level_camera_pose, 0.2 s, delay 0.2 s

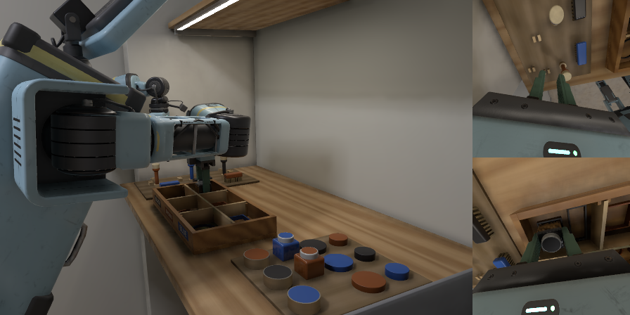R -114 309 1114, 1 100 0, 42 0 -91, 41. L -276 204 1299, 0 100 0, -3 0 -100, 24. Base. Camera 358, -1 19 98, 100 4 0
R471577529501600500542500409041 L431551575500600500497500400024 B500500500

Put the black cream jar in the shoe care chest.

R471578529501600500542500409030
